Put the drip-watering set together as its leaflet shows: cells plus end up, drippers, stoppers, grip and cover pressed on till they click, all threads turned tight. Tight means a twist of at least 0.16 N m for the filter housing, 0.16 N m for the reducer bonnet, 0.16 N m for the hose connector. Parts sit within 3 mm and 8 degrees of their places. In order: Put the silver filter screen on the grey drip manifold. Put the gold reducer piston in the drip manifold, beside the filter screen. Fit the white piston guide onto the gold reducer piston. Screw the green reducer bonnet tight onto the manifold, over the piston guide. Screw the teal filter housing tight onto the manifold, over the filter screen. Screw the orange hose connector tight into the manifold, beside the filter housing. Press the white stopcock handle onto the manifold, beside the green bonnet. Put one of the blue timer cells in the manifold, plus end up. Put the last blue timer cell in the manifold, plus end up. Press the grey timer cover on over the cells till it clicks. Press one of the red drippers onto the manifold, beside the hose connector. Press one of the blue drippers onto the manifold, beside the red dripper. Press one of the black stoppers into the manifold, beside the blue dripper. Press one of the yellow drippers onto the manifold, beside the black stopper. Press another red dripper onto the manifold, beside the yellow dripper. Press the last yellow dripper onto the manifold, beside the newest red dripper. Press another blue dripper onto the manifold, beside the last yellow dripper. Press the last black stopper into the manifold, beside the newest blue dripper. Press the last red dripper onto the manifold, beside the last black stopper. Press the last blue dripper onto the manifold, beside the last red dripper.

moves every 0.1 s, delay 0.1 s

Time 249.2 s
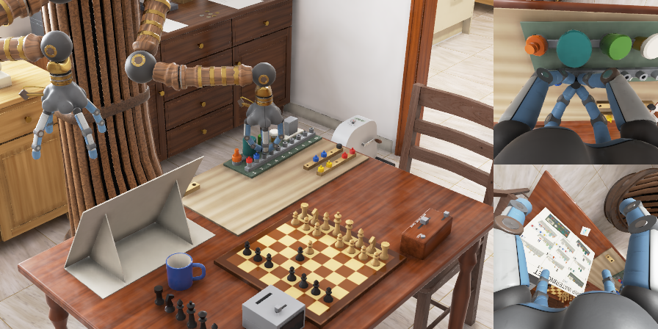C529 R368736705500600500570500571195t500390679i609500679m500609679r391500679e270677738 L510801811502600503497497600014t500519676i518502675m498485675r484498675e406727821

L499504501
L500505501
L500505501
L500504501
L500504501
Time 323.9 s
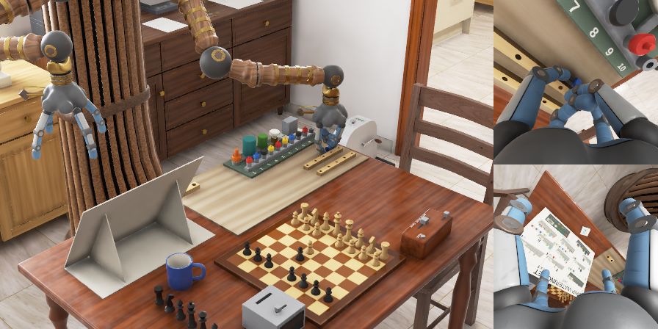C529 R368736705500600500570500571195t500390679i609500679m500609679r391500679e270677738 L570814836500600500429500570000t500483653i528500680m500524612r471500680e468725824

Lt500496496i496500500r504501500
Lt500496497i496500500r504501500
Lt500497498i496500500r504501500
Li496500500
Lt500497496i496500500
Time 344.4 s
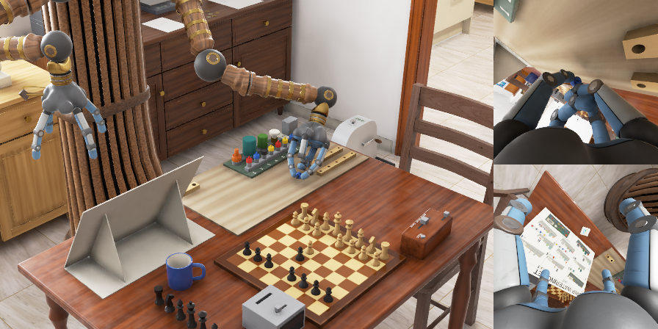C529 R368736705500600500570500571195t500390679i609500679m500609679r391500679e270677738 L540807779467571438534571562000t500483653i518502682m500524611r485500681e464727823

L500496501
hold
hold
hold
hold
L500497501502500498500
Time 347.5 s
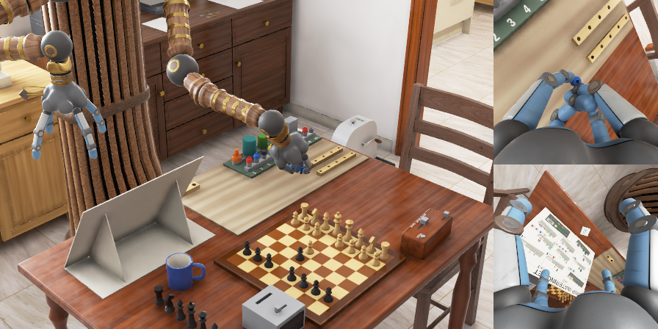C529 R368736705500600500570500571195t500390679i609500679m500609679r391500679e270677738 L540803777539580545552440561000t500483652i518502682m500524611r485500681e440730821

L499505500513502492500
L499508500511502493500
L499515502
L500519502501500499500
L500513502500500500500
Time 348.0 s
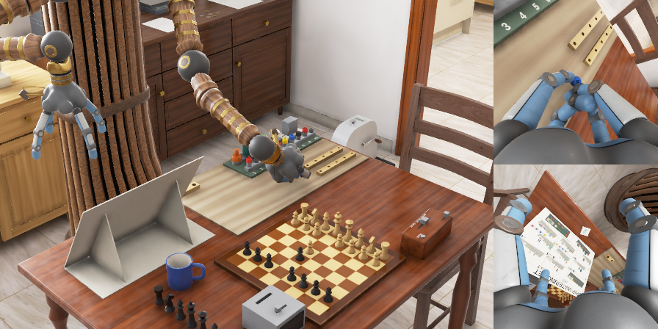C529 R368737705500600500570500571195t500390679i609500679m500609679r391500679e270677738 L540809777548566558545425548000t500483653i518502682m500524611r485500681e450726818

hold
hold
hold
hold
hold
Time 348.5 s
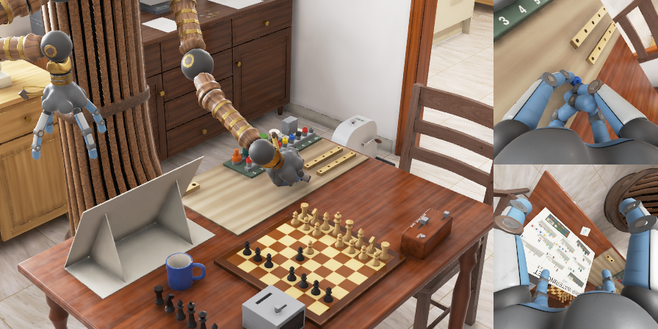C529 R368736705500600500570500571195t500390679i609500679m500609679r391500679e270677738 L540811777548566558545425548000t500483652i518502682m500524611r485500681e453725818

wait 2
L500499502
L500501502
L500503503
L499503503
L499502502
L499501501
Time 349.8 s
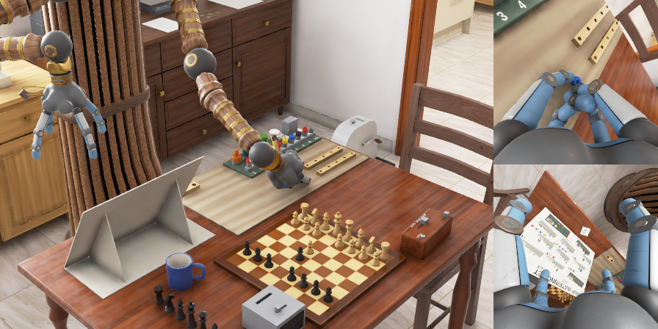C529 R368736705500600500570500571195t500390679i609500679m500609679r391500679e270677738 L540813777548565558545424548000t500483652i518502682m500524611r485500681e456724818

hold
L499500502
hold
L500500503
L500500503
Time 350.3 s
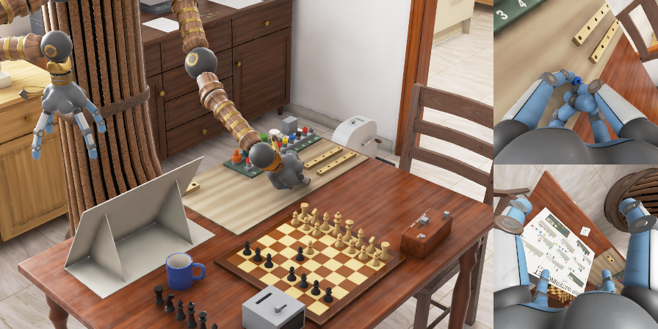C529 R368736705500600500570500571195t500390679i609500679m500609679r391500679e270677738 L540814777548565558545424548000t500483652i518503682m500524611r485501681e457723818

hold
hold
Lt500497496i504500501r496500501
Li504500500
Li504500500
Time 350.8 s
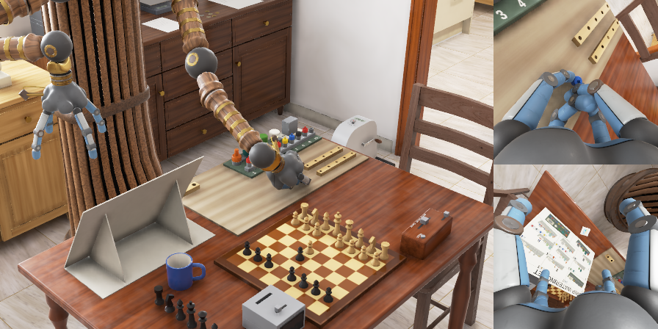C529 R368736705500600500570500571195t500390679i609500679m500609679r391500679e270677738 L540814777548565558545424548000t500483652i518503682m500524611r485501681e457723818

Lt500497496i504500500r496500500
Lt500496495i504499500r496500500
Li504498500r496499500
Li504498500r496499500
Li504498500r496499500
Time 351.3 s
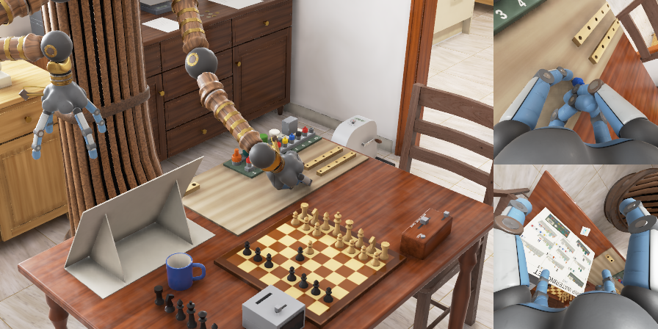C529 R368736705500600500570500571195t500390679i609500679m500609679r391500679e270677738 L540814777548566558545425548000t500482650i524502682m500524611r479501681e457723818

Lt500497497i504499500r496499500
Li504499500r496500500
Lt500497498i504499500r496500500
Lt500497498i504500500r496500500
Lt500497499i504500500r496500500
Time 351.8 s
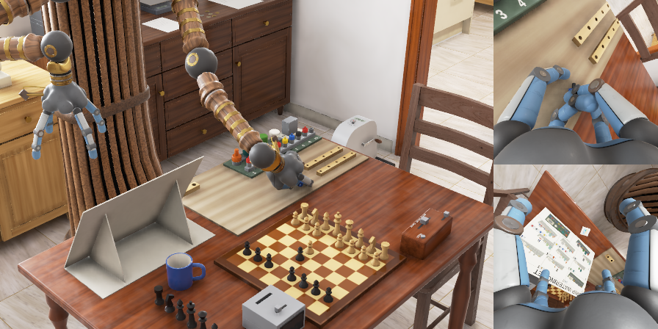C529 R368736705500600500570500571195t500390679i609500679m500609679r391500679e270677738 L540814777548566558545425548000t500483651i530500682m500525611r473500681e457723818

Lt500497499i504500500r496500500
Lt500497499i503500499r496500500
Lr496500500
Lt500494494i500500499r496500500
Lt500494493i498500498r498500499
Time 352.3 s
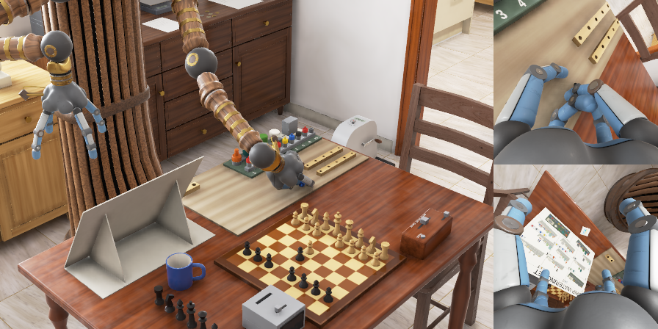C529 R368736705500600500570500571195t500390679i609500679m500609679r391500679e270677738 L540814777548566558545425548000t500484654i534500681m500524611r468500681e457723818

Lr500500499
Lt500496495r501500499
L496493499r502500499
L491484492t500497497r501500499
L488473490t500497498r501500499
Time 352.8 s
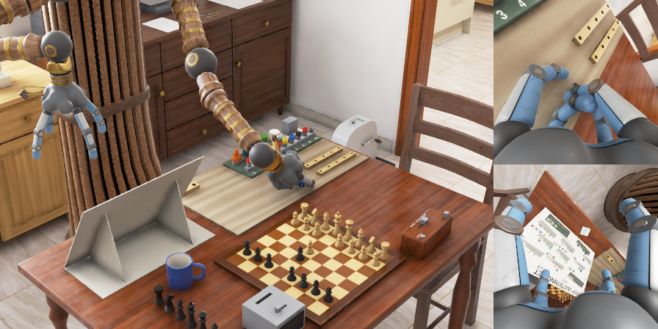C529 R368736705500600500570500571195t500390679i609500679m500609679r391500679e270677738 L540813777548566558545425548000t500482652i532500679m500524610r467500680e456723818

L491461492t500497498e477497492
L495459497498499502500t500497499
L499469502494499506500t500497498
L503481508490500509500t500496495
L505487509488500510500t500497496
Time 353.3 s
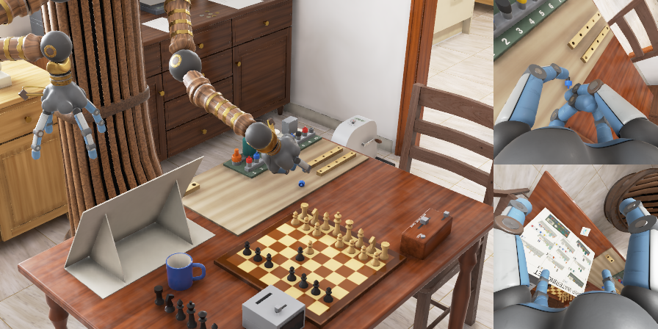C529 R368737705500600500570500571195t500390679i609500679m500609679r391500679e270676738 L536796773545571555548429552000t500484655i532500679m500524611r468500679e442725816

L505489508487500511500t500497496
L505490508487500511500t500496495
L505491509486500511500t500496496
L505491508486500511500
L506490509486500511500t500497498e504493493
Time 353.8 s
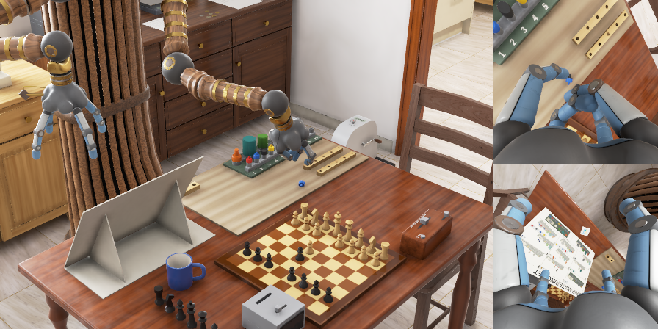C529 R368736705500600500570500571195t500390679i609500679m500609679r391500679e270677738 L538791776529589534561455566000t500483652i532500679m500525611r468500679e437728818

L506490509487499512500t500497498
L505491508487499512500
L505492508486500511500t500496495
L505492508487500510500t500496496
L504493507491500508500t500496495
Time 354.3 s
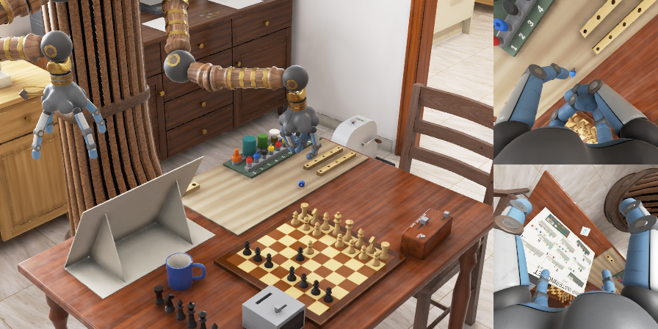C529 R368736705500600500570500571195t500390679i609500679m500609679r391500679e270677738 L540787779508599510567487573000t500483654i532500679m500524611r468500679e439724816

L502496505494500505500
L501498503
Lt500497497
Lt500497498
Lt500497498
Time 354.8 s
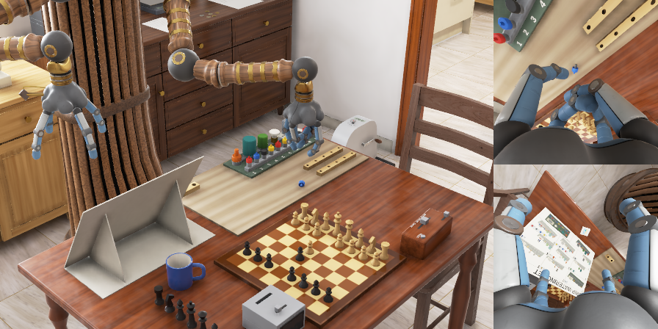C529 R368736705500600500570500571195t500390679i609500679m500609679r391500679e270677738 L541785780501600500567500574000t500483653i532500679m500525610r468500679e442723815

Lt500497499
hold
Lt500496495
Lt500497496
L500500501500500501500t500497496
L500501501t500496495
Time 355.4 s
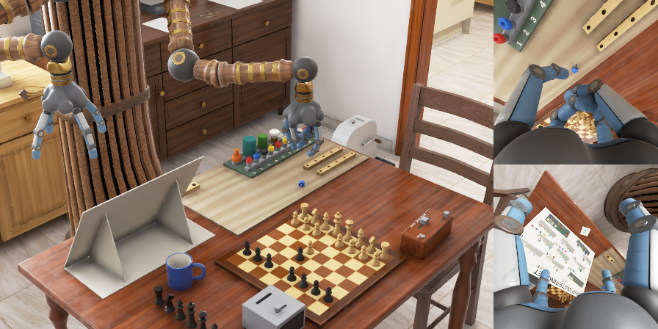C529 R368736705500600500570500571195t500390679i609500679m500609679r391500679e270677738 L541785780501600500567500574000t500483653i532500679m500524611r468500679e442723815

Lt500496496
hold
L500499501t500497498
Lt500507509i504500500r496500500e500496497
Lt500510509i504500499r496500499
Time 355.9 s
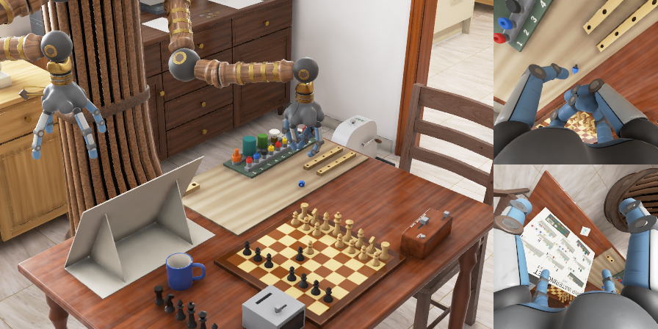C529 R368736705500600500570500571195t500390679i609500679m500609679r391500679e270677738 L541786780500600500567500574000t500484654i532500679m500525610r468500679e443723815

Lt500507503i504500499r496500499
Lt500507503i505500500r495500500
Lt500507503i506500501r494500501
Lt500506503i506500501r494500501
Lt500506502
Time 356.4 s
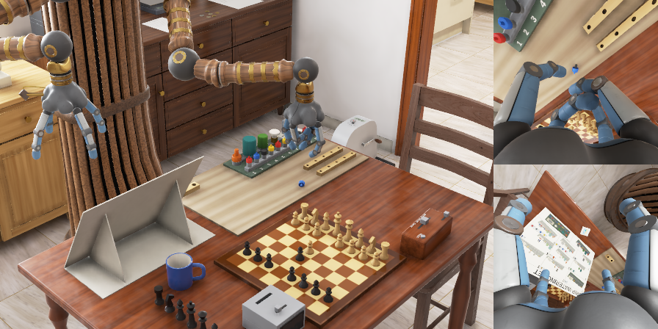C529 R368736705500600500570500571195t500390679i609500679m500609679r391500679e270677738 L541786780500600500567500574000t500496663i539500679m500526613r461500679e443722814

Lt500507503r498500500
hold
Lt500508502
Lt500511505
Lt500511506
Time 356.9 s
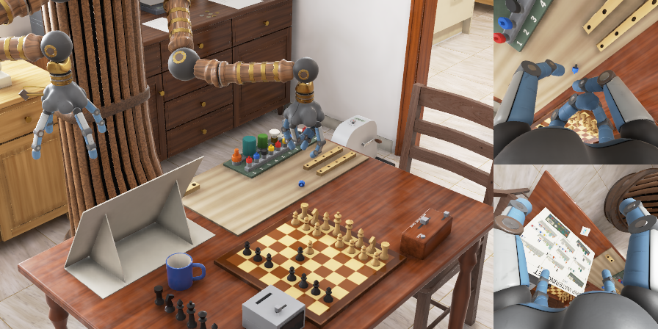C529 R368736705500600500570500571195t500390679i609500679m500609679r391500679e270677738 L541786780500600500567500574000t500506667i542500679m500526613r458500679e443722814

Lt500513506
Lt500512505m500499506
Lt500511504m500497508
Lt500511503m500497508
Lt500511503m500497508
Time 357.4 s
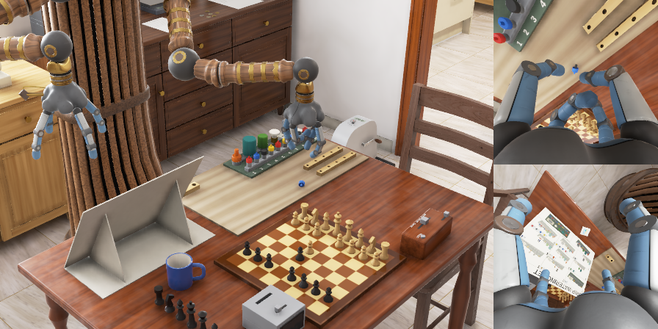C529 R368736705500600500570500571195t500390679i609500679m500609679r391500679e270677738 L541786780500600500567500574000t500525675i542500679m500525619r458500679e443722814

Lt500511502m500497508
Lt500511502m500496508
Lt500509502m500496508
Lm500496508
Lm500496508
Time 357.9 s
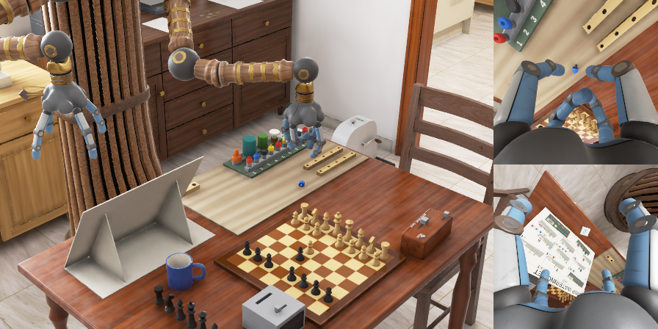C529 R368736705500600500570500571195t500390679i609500679m500609679r391500679e270677738 L541786780500600500567500574002t500541679i542500679m500520630r458500679e443722814

Lm500495508
Lm500495508
Lm500495508
Lm500495508
Lm500494507
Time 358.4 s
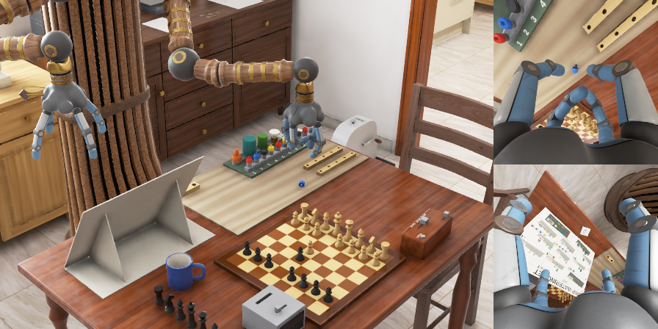C529 R368736705500600500570500571195t500390679i609500679m500609679r391500679e270677738 L541786780500600500567500574009t500542679i542500679m500513642r458500679e443722814

Lm500494507
Lm500494507
Lm500494507
Lm500493507
Lm500493507
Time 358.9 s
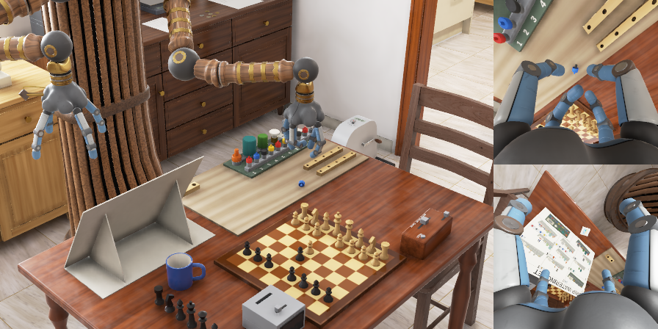C529 R368736705500600500570500571195t500390679i609500679m500609679r391500679e270677738 L541786780500600500567500574018t500542679i542500679m500504652r458500679e443722814

Lm500493507
Lm500493506
Lm500493506
Lm500492506
Lm500492506
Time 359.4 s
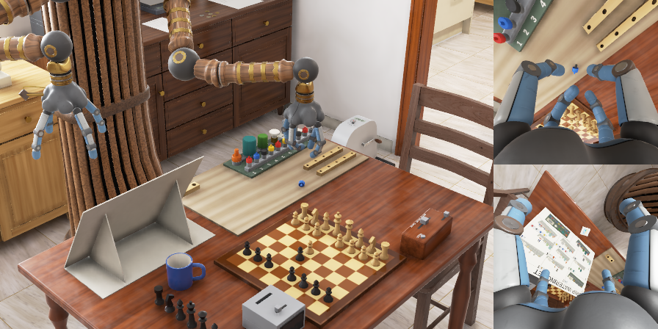C529 R368736705500600500570500571195t500390679i609500679m500609679r391500679e270677738 L541786780500600500567500574028t500542679i542500679m500494662r458500679e443722814

Lm500492506
Lm500492505
Lm500492505
Lm500491505
Lm500491505
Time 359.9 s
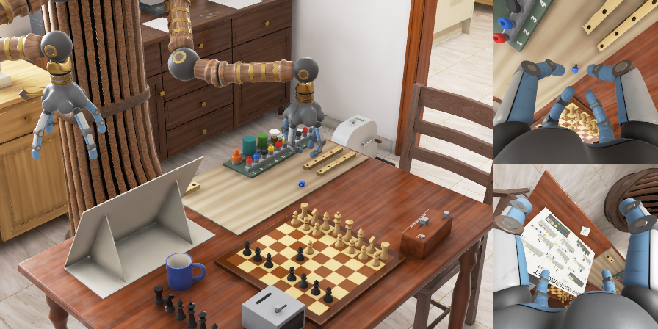C529 R368736705500600500570500571195t500390679i609500679m500609679r391500679e270677738 L541786780500600500567500574040t500542679i542500679m500482670r458500679e443722814

Lm500491505
Lm500491504
Lm500492503
Lm500493502
Lm500493502
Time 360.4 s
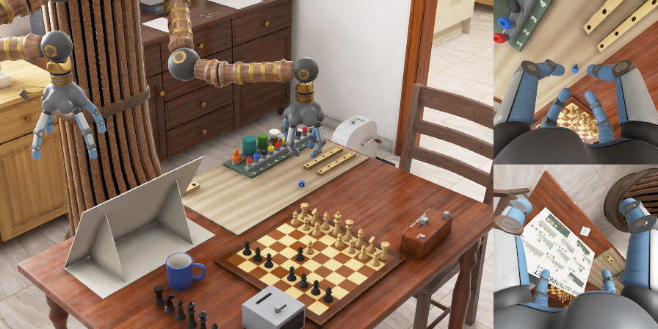C529 R368736705500600500570500571195t500390679i609500679m500609679r391500679e270677738 L541786780500600500567500574053t500542679i542500679m500470677r458500679e443722814

Lm500493502
Lt500505500m500504501
Lm500504501
Lm500509496
Lm500509496
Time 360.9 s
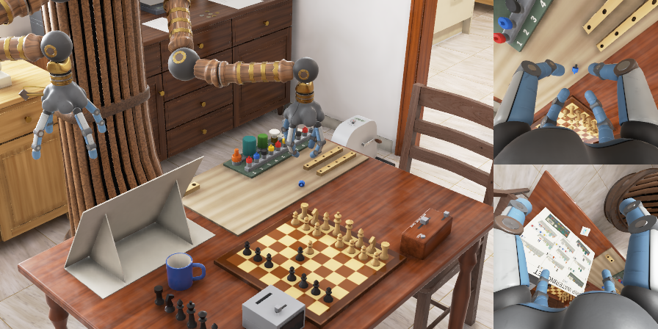C529 R368736705500600500570500571195t500390679i609500679m500609679r391500679e270677738 L541786780500600500567500574059t500547679i542500679m500468679r458500679e443722814

Lm500509496
Lm500509496
Lm500509496
Lm500509495
Lm500509495
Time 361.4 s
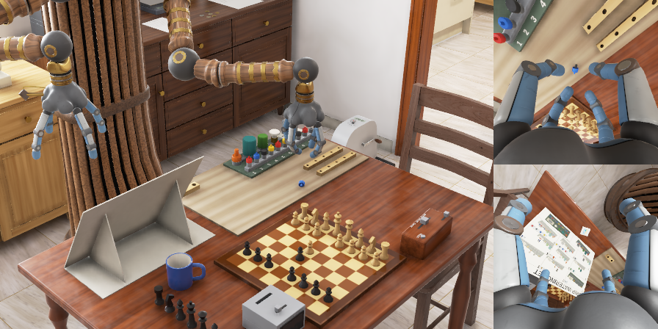C529 R368736705500600500570500571195t500390679i609500679m500609679r391500679e270677738 L541786780500600500567500574046t500547679i542500679m500481672r458500679e443722814

Lm500508495
Lm500508495
Lm500508494
Lm500508494
Lm500508494
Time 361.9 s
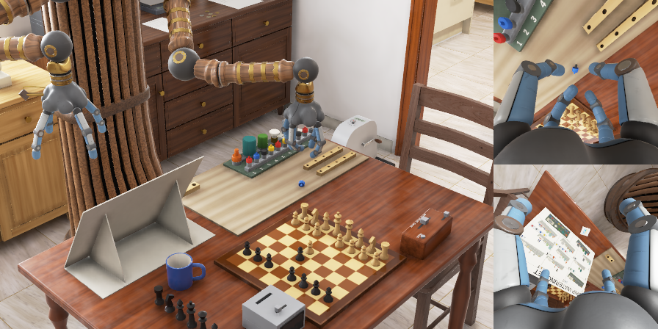C529 R368736705500600500570500571195t500390679i609500679m500609679r391500679e270677738 L541786780500600500567500574034t500547679i542500679m500494664r458500679e443722814

L500495501501498499500m500507494
L500490500503496499500m500507494
L499491495505494499500m500507494
L499497491507492498500m500507493
L499504490508491498500m500507493
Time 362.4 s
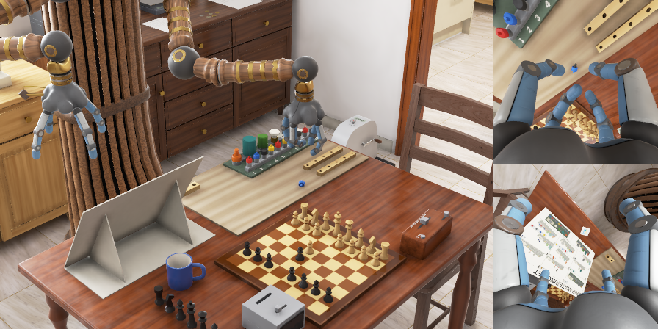C529 R368736705500600500570500571195t500390679i609500679m500609679r391500679e270677738 L541783778501600506562495579023t500547679i542500679m500504656r458500679e443720813

L499509492509490497500m500506493
L500512494508490497500m500506493
L500513496508491496500m500506493
L499513497508491496500m500506493
L499513498507491496500m500505493
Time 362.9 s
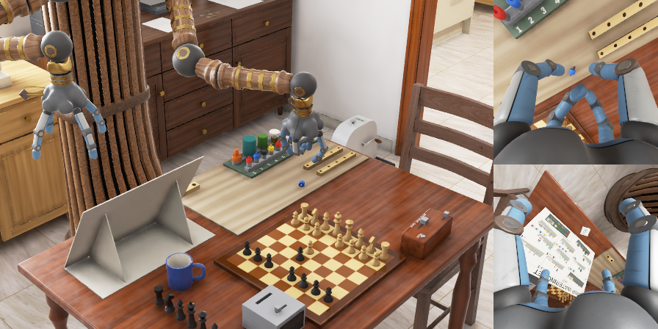C529 R368736705500600500570500571195t500390679i609500679m500609679r391500679e270677738 L541789775504597523546478586014t500547679i542500679m500513645r458500679e447718811

L500513499507490496500m500505493
L500513499507491495500m500505492
L500513499508491495500m500505492
L499514500508491495500m500505492
L500514500507491494500m500504492
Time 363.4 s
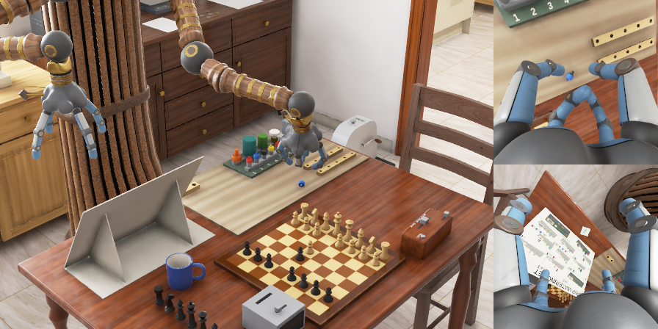C529 R368736705500600500570500571195t500390679i609500679m500609679r391500679e270677738 L541796774507592538527461588007t500547679i542500679m500521634r458500679e454716811

L500514501506492494500m500504492
L499516501504495497500m500504492
L499519501m500503492
L500513502m500502494
L500504502m500501495
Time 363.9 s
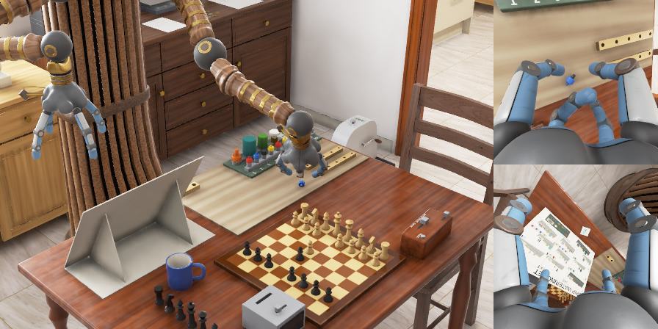C529 R368736705500600500570500571195t500390679i609500679m500609679r391500679e270677738 L541806774508588547516452586001t500547679i542500679m500526622r458500679e465713813

L499499501m500500496
hold
Lm500500497
Lm500500497
Lm500500497
L501499502m500499497
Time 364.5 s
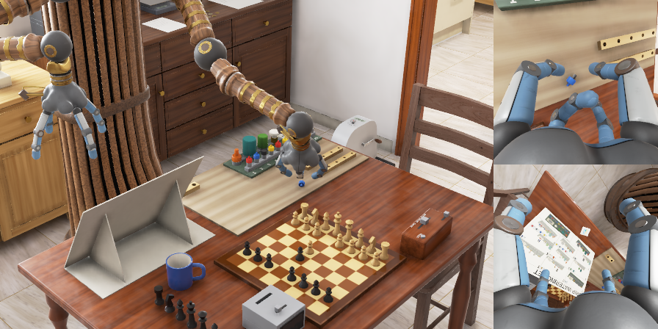C529 R368736705500600500570500571195t500390679i609500679m500609679r391500679e270677738 L541806774508588546516453587001t500547679i542500679m500527617r458500679e465713813

hold
L500498502
hold
hold
Lt500495503i496500501r504500501
